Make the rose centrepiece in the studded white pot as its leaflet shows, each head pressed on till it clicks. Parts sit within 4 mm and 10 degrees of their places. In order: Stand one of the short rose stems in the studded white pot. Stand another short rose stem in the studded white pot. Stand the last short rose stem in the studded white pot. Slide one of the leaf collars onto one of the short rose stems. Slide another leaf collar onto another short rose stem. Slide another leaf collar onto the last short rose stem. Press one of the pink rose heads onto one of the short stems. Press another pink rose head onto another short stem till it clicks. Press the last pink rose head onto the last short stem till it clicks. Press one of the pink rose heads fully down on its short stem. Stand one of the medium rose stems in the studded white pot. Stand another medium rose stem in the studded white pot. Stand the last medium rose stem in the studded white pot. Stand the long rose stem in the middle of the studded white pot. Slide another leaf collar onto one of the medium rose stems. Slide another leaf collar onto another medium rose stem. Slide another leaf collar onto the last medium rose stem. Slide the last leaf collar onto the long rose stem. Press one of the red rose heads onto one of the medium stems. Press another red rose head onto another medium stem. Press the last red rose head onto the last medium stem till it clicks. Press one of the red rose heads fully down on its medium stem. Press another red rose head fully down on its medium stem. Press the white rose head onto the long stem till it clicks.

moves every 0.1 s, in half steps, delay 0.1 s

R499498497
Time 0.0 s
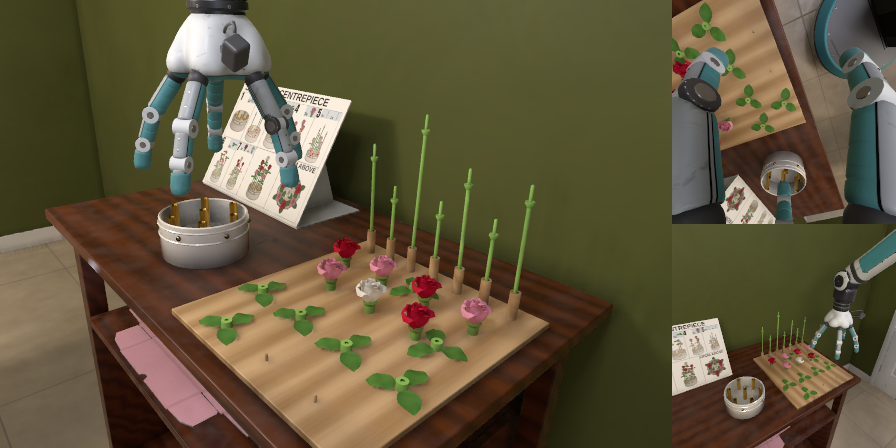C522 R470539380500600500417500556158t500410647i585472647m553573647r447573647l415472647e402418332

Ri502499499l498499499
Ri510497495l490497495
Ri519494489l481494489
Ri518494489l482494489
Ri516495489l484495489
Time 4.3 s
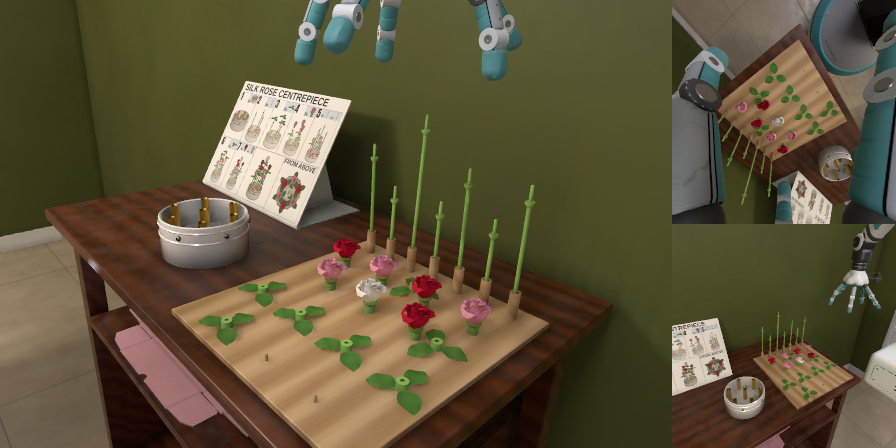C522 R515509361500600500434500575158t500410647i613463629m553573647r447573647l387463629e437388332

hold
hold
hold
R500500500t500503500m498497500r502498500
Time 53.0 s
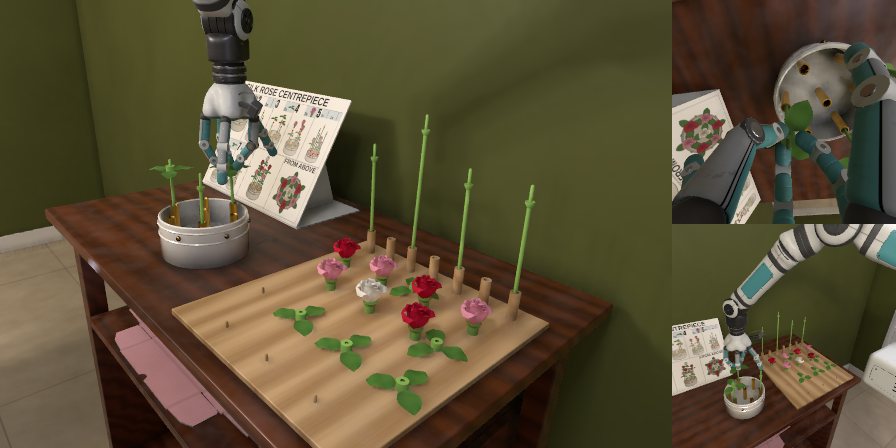C522 R453566475500600501406499533015t500493645i589471645m513516646r488515646l400468640e431437399

Rt500499500m500501499r500501500
Rt500498500i502500499m501502500r499501500l499500499
Rt500493500i504499498m503505500r497505500l498499498
Rt500488501i512496493m504507501r496506500l492497494
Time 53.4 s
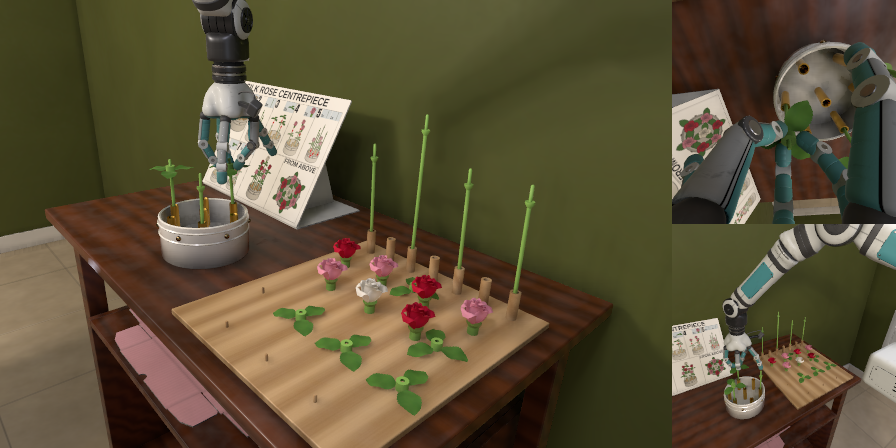C522 R453565475500600501406499533018t500492645i589471645m514517646r487516646l400468640e431437399

Ri513496492m501503500r499502500l490497492
R501490498t500493501i516495490m501502500r500502500l491497492
R499480497t500493500i512496492m502504500r498503500
R500468496t500493500i508497494m503505500r497505500l494498494
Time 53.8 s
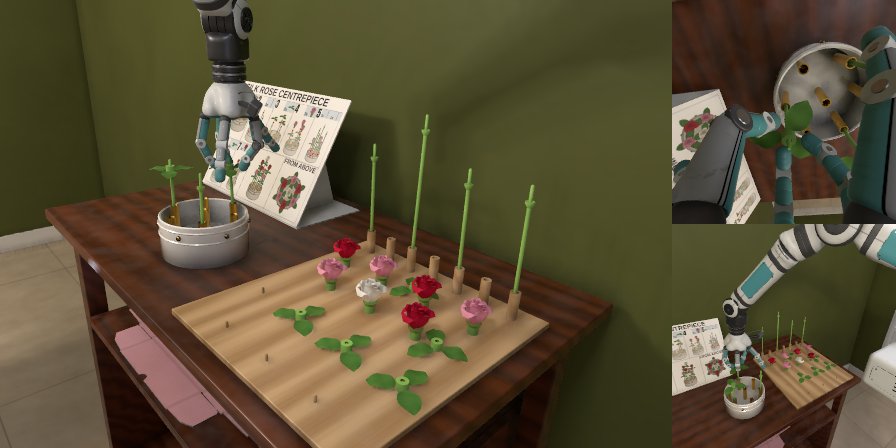C522 R453564475500600501406499533033t500480646i607465635m516522646r485520646l393465634e431435398

R498458495i504499496m502503500r498503500l493498494
R507460481500510500500r500501500
R520474458500526500500i502499498m499499500r501499500l496499496
R537492436500542500500i504499496m499498500r501498500l498499498
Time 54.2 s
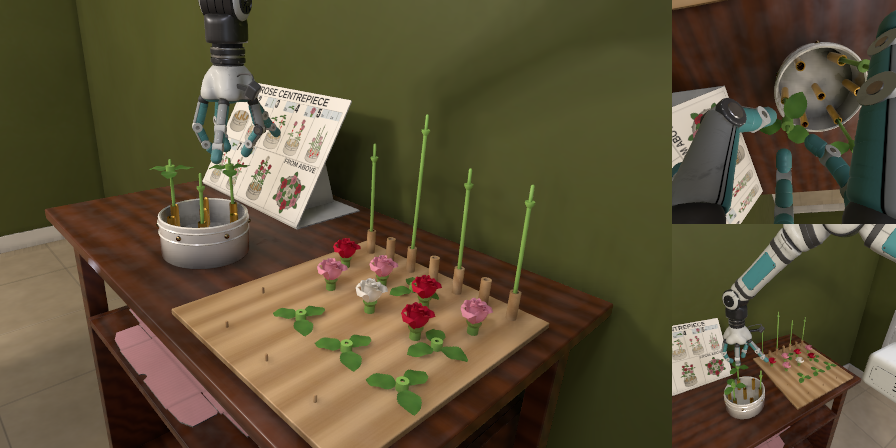C522 R454557473500600502407499536043t500474646i610464632m518526646r483524646l389464631e431430396

R547506414499554502500i504499496m498497500l498499498
R553516401499562502500
R555520398500566500500i503499497l499500499
R555524398498566499500
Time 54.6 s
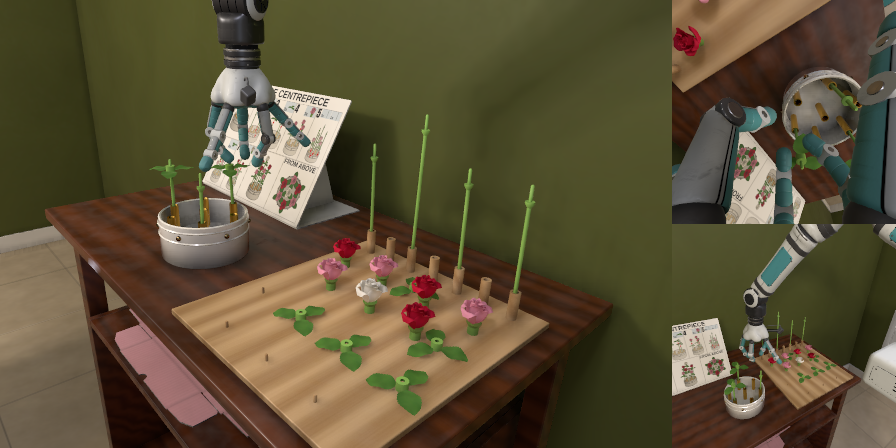C522 R464558456500600502428499569039t500473646i611464631m517523646r484522646l387463629e436422389

R555526398497564501500
R556528398499564502500i502499498
R556526398500566500500
R555528396498566499500
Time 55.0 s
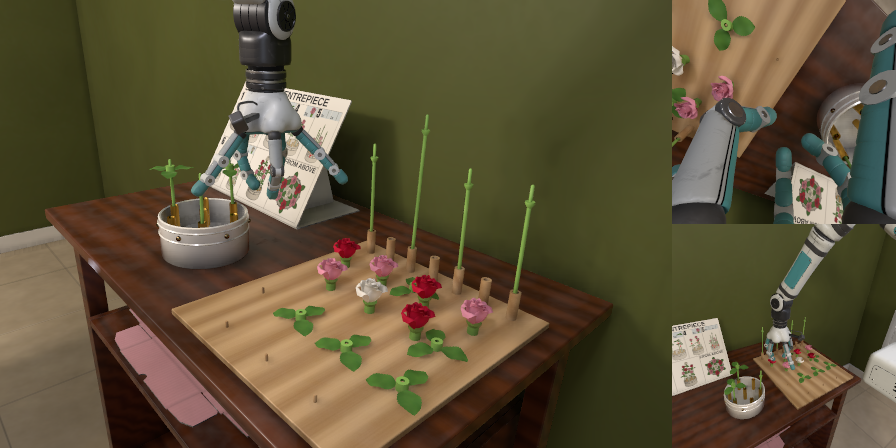C522 R478565431500600501477499597039t500473646i612464630m516523646r484522646l387464629e448419380

R555528398498564499500
R555532398498564499500
R555534398498566499500
R555542398500566500500
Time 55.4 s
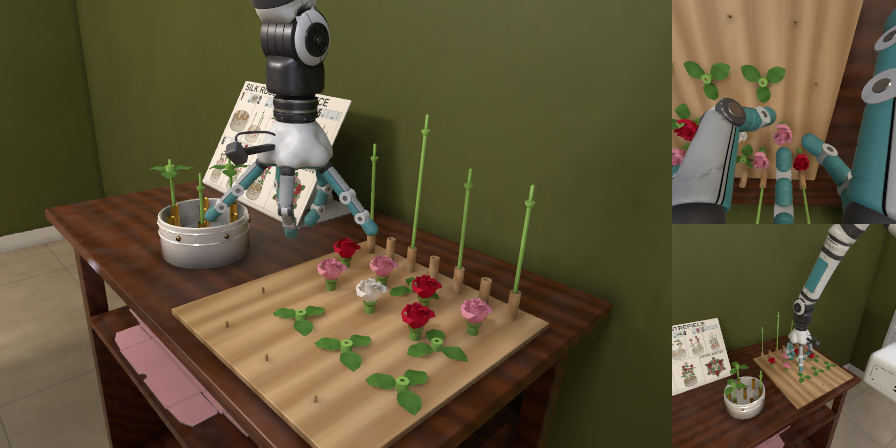C522 R489571411500600501522499598039t500473646i613463629m516523646r484522646l387464629e456419374

R554550399500564500500
R547560409498556499500i499500500
R539566426498546499500
R527562451500532500500i500500499
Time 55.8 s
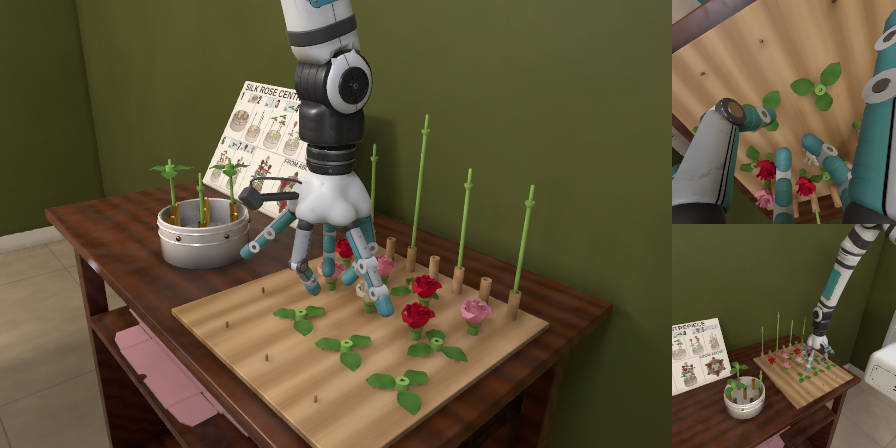C522 R501585388500600500568500573039t500473646i612464630m516523646r484522646l387464629e472429365

R514548475501516498500i502499498
R502528490499504497500i502499498
R497510496
Ri504499496
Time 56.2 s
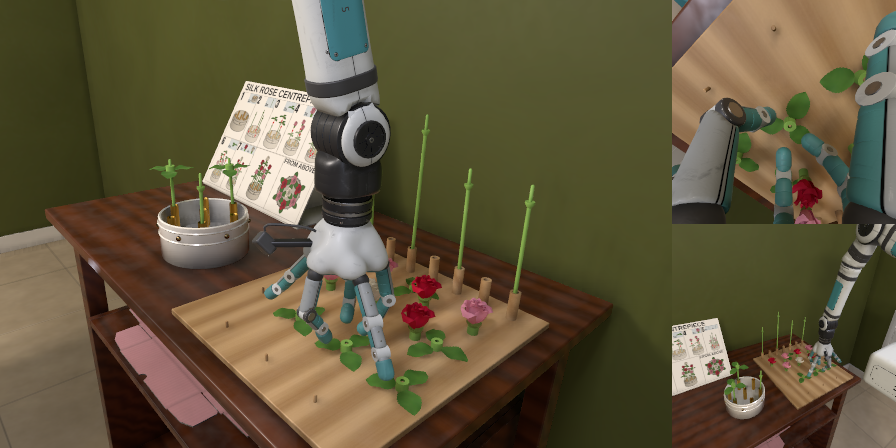C522 R504594383500600500576500565039t500473646i610464632m516523646r484522646l387464629e475435364

R501498498500500500500i504499496
hold
R499500497i503499497m501501500r500501500
R498510499t500503500m499498500r502498500
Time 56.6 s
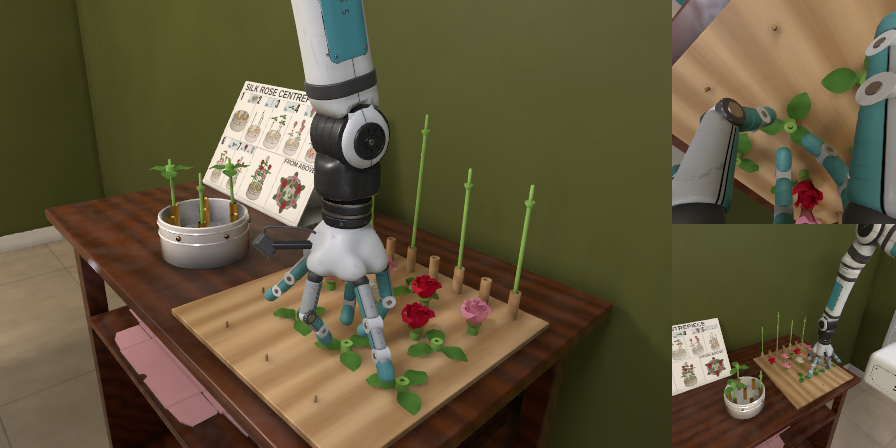C522 R504594383500600500576500565039t500473646i610464632m516523646r484522646l387464629e476435365

R500526500500498500500t500504500m498497500r503497500
R502532501t500504500
R500526500502498501500t500504500m498497500r503496500
R500514500t500504500m498497500r502496500
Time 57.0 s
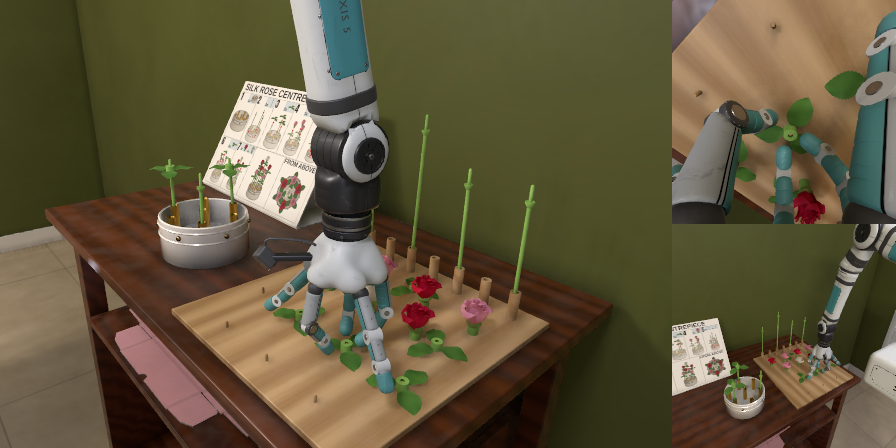C522 R504599383500600499575501566033t500477646i610464632m515520646r486520646l387464629e477440366

Rt500504500m498497500r502496500
Rt500504500m497497500r503496500
Rt500504500m497497500r503496500
Rt500504500m500501500r501500500
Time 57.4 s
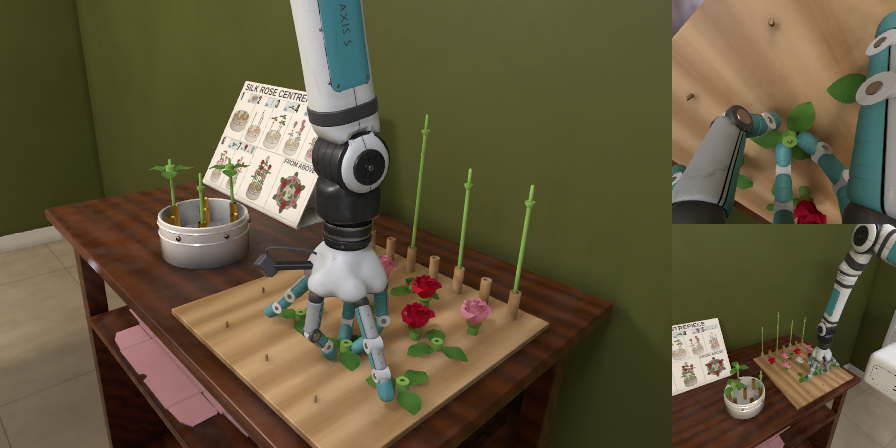C522 R505601384500600500575500566023t500482646i610464632m513517647r488515647l387464629e478442366

Rt500504500m500501500
Rt500504500
Rt500504500
Rt500505500
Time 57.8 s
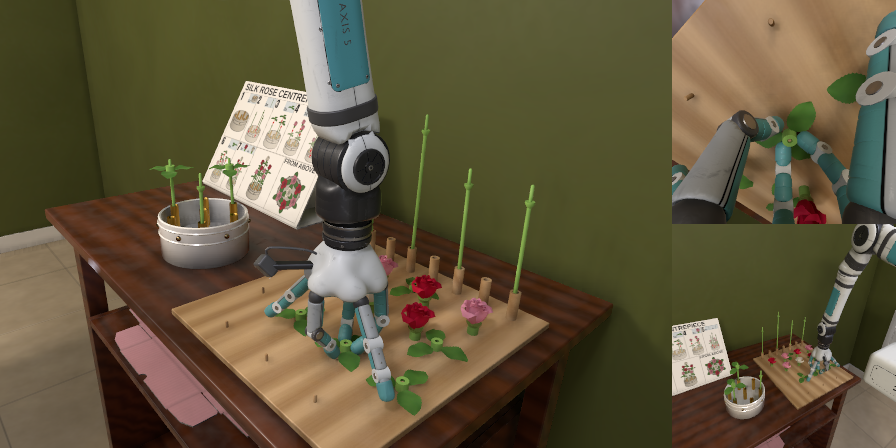C522 R505601384500600500575500566021t500487646i610464632m514517647r488515647l387464629e478442366

Rt500505500
Rt500505500
Rt500505500
Rt500502498m498498499r503497499l501500501
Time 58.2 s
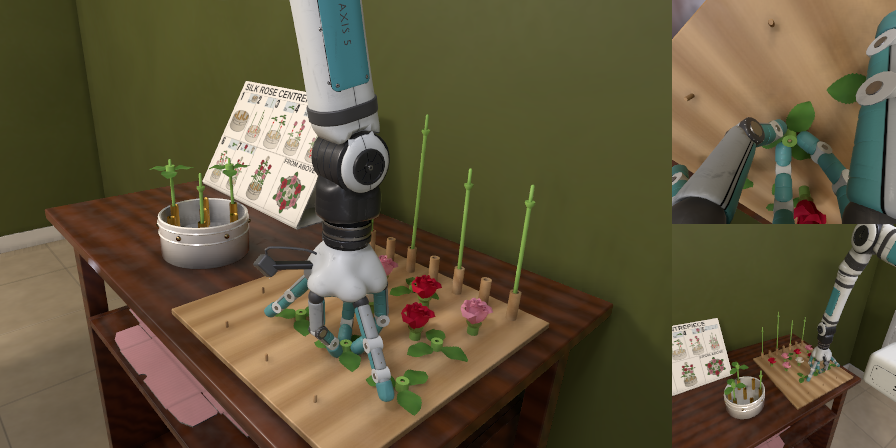C522 R504601384500600500575500566018t500492647i610464632m514518647r488516647l387464629e478442366

Rt500504496i500501500m496496498r504495497l504501503
Rt500506494i496501503m494494496r506493495l506502505
Rt500506496i494502505m495495497r505494496l506502505
Rt500505497i495502504l506502505
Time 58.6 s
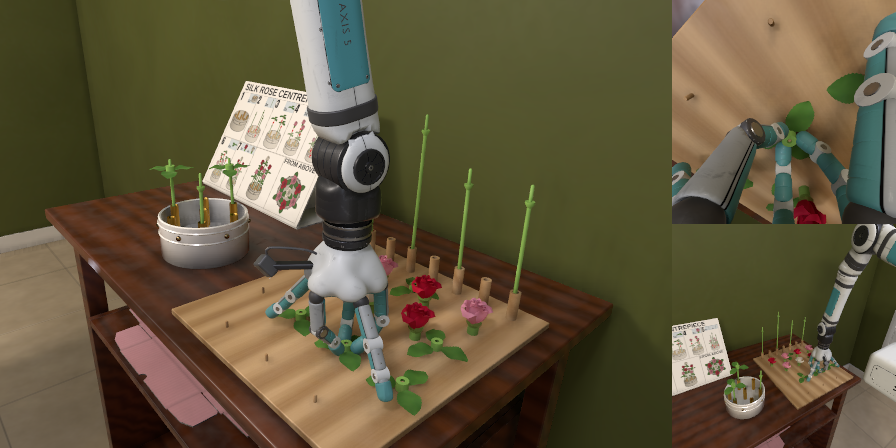C522 R505601384500600500575500566014t500495644i605466636m513516646r488514646l392465633e478442366

R499494497t500502499i497501502m497497498r504497498l506502505
R499486497l506502504
R499480497l506502504
R499478497l507502504
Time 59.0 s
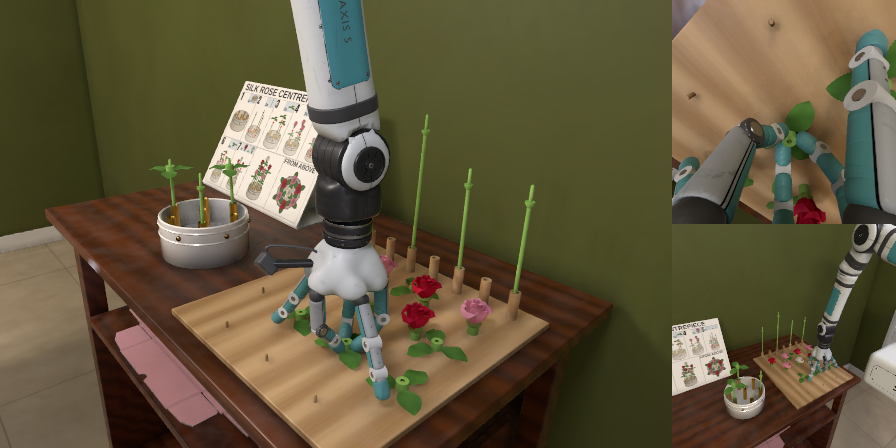C522 R505600384500600500575500566014t500494645i598468641m513516646r488515646l398467638e477441366

R497470501500502500500i503499498l507502504
R493460506500506500500
R483446518500516500500l505502503
R469432534500530500500
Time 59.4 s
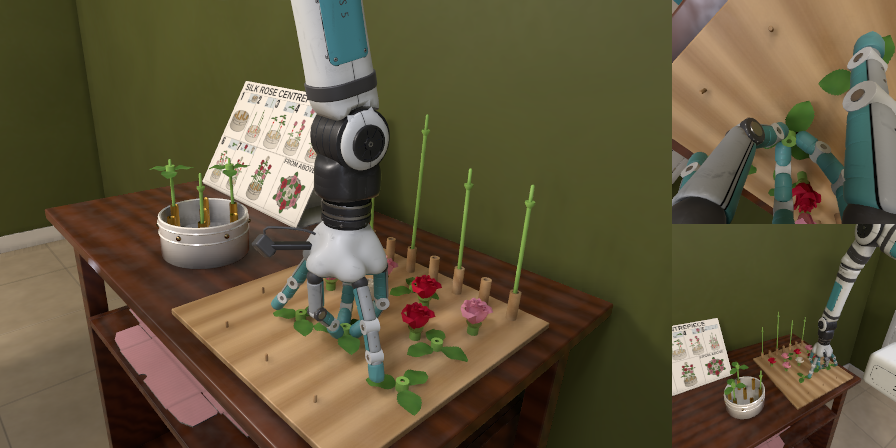C522 R504593384500600500576500565014t500494645i598468641m513516646r488514646l406469642e475435365

R456430546500542500500
R449436551499550502500t500504498m496497498r505495497l502500501
R448446555499552502500t500505498i501500499m496496498l502500501
R447454557500552500500t500505497m495496497
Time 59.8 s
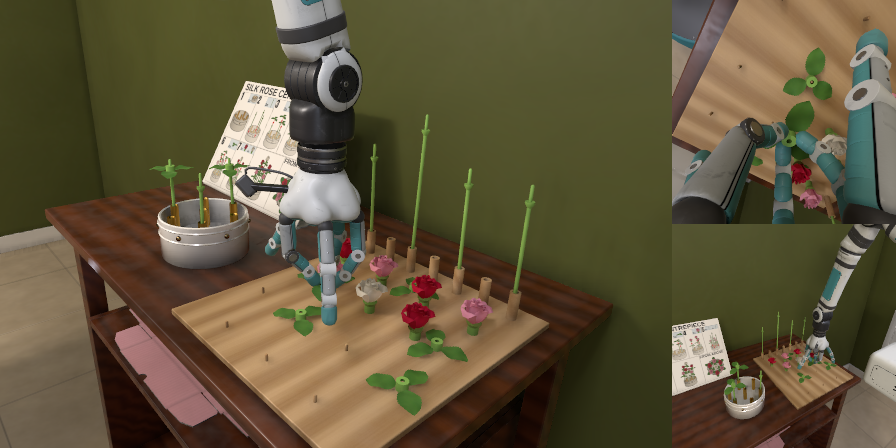C522 R495579394500600500592500539014t500494645i599468641m513516646r488514646l409471644e464422368

R447458557500552500500r505495497
R447460557499554502500m495495497
R447464557499554502500
R447466557500554500500
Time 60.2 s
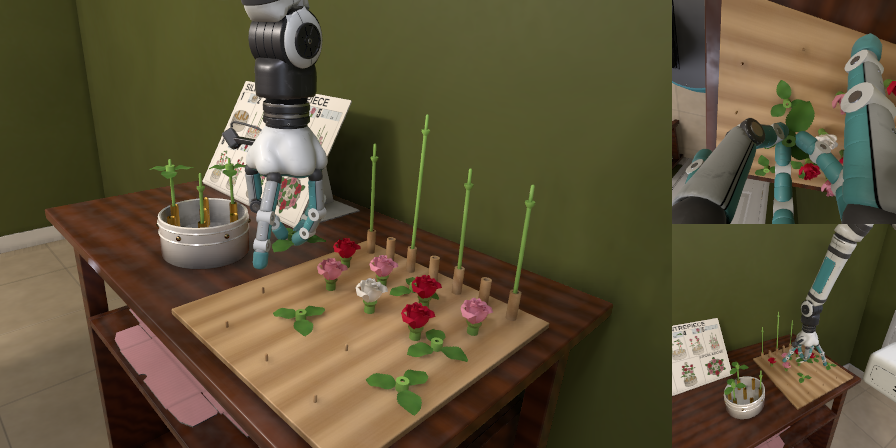C522 R482569409500600499600500494013t500494645i596469643m512515646r488514646l410471645e451415374

R447466557502554501500
R447468557501554503500
R446468559500554500500
R446468559500554500500
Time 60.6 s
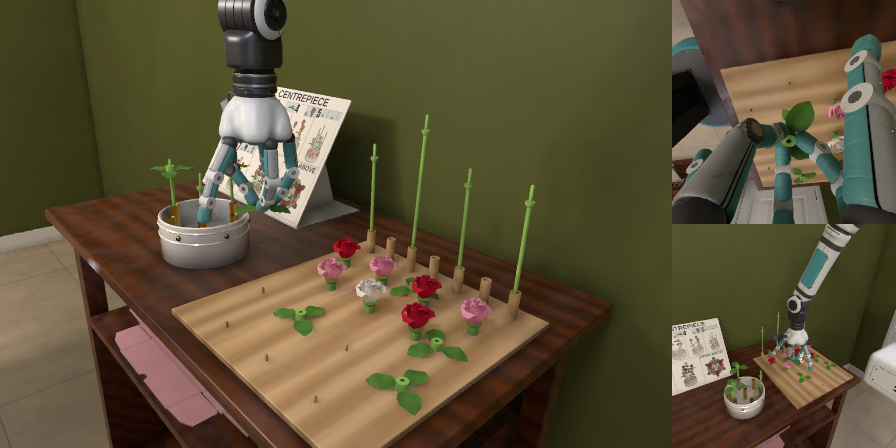C522 R471562420499600499591500459013t500494645i596469643m512515646r488514646l410471645e443412377

R444468558500554500500
R446470559500556500500
R446474559500556500500
R443478560502556501500
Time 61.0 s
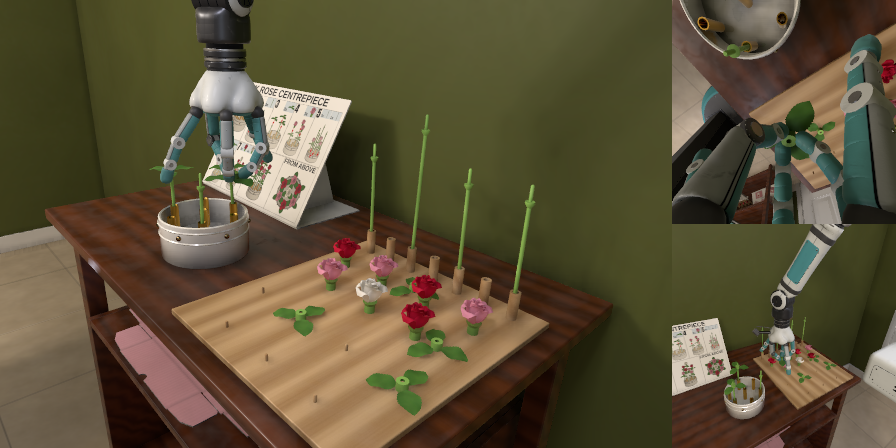C522 R458555436500600498562499422013t500494645i596469643m512515646r488514646l410471645e432411381

R445486556502552501500
R451494552499548502500
R462506539499538502500t500504498m496495497r506494496
R476520522500524500500
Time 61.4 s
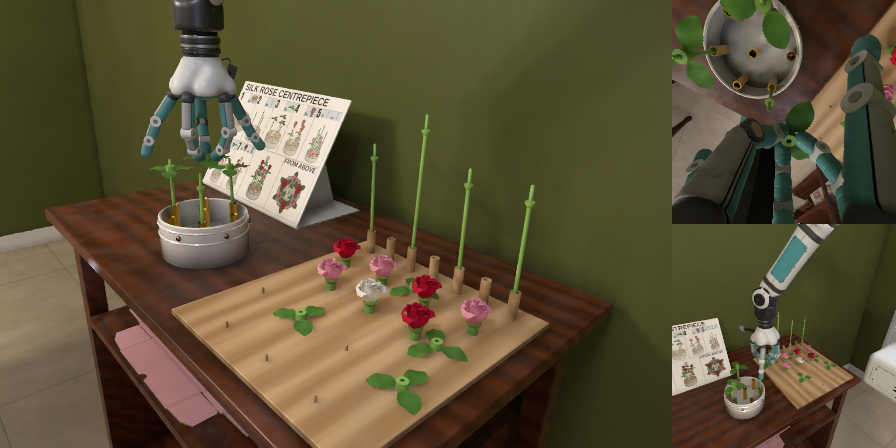C522 R446553448499600498528499404013t500494645i596469643m512515646r488514646l410471645e427414386

R489518508500512500500
R496506503502504501500t500503498m496497498r504496497
Rt500502499m497498499r503497498
R500498496m497498498
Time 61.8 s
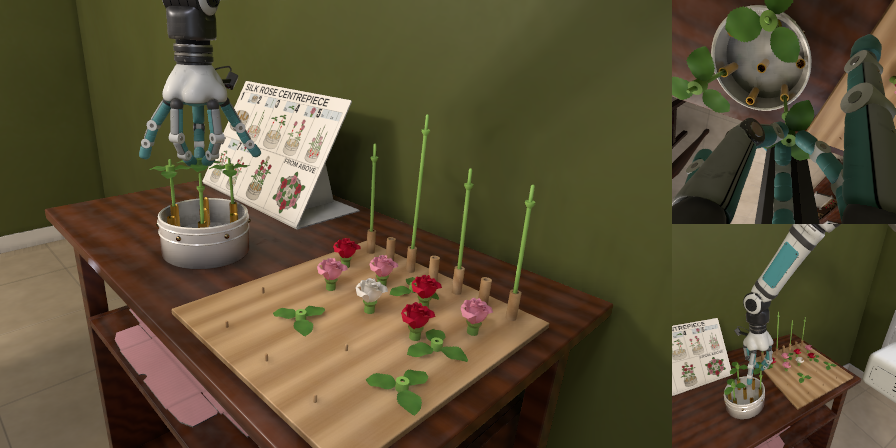C522 R444556451498600498520499402013t500494645i596469643m513515646r489514646l410471645e426416388

Rr504497498l500500499
hold
R499500497
R499512497501498498500
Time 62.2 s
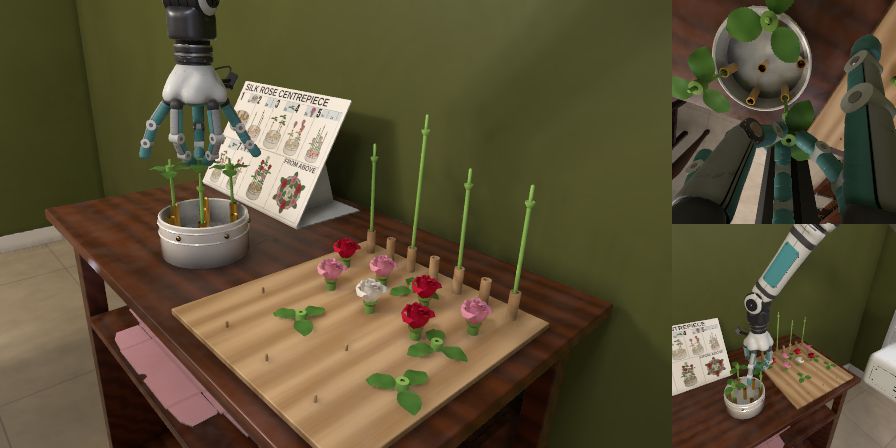C522 R444556451498600499520499402014t500493646i596469643m513515645r488514646l411471645e427416388

R499522497501496498500
R499526497
R499524497
R499526497
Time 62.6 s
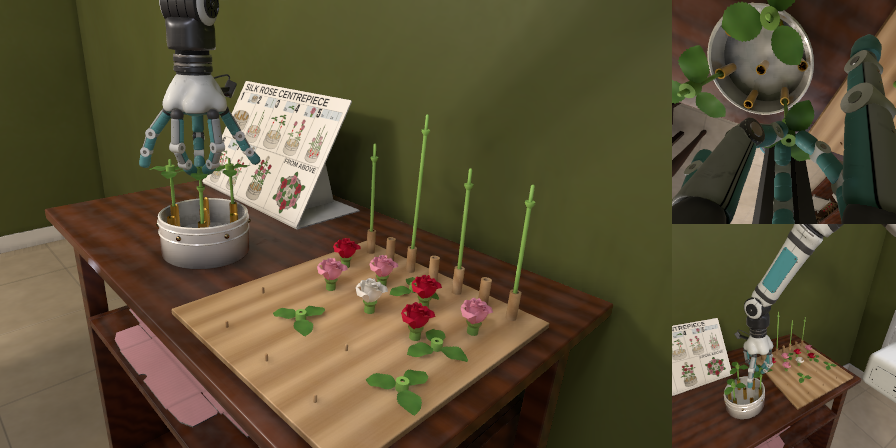C522 R444562451499600499522499402014t500493646i596469643m513515645r488514646l410471644e427420390

R499522497
R499512497
hold
hold
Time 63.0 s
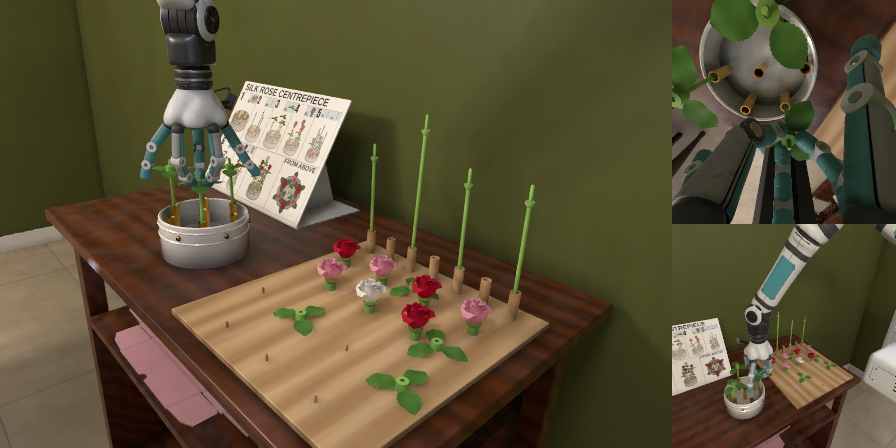C522 R443566451499600499522499402014t500493646i596469643m513515645r488514646l410471644e427422392

Ri503499498m498498499r503497498
R501496498t500501500i501500499m499499500r501499500
Rt500499500i501500500m500501500r500501500
Rm500501500r500501500
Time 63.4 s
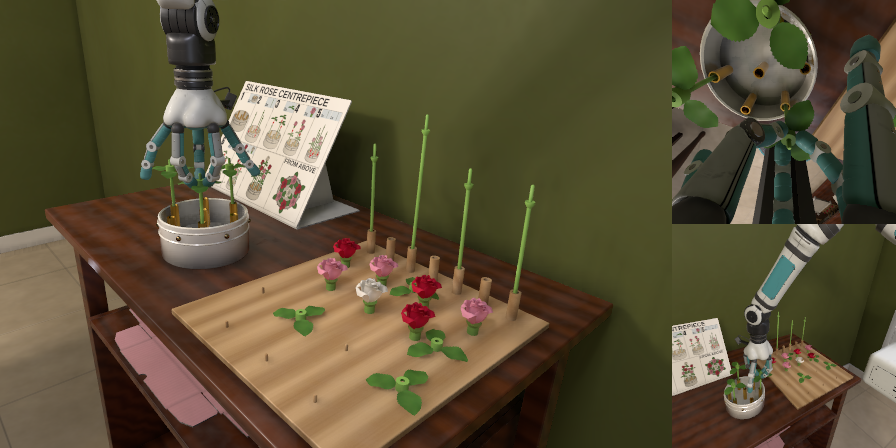C522 R443566451499600499522499402015t500493646i594470644m513515646r488514647l410471644e427422392

Rt500499500i502499499m501501500r499501500
Rt500498500m501501500
Rt500494500i503499498m502504500r498503500l496499498
Rt500488500i507497495m504507500r497506500l490497495
